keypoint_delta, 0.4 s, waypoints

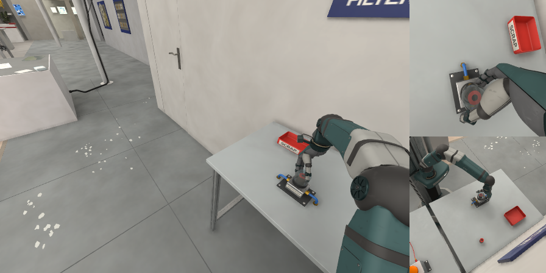R 410 534 432, -16 80 -58, 21 61 77, 78, tips 15 0 125, 21 93 125, 4 93 126. Base. Camera 626, 0 61 80, 100 0 0

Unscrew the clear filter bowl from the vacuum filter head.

R550500453349498634461502542i500500500m500500500 B500500500
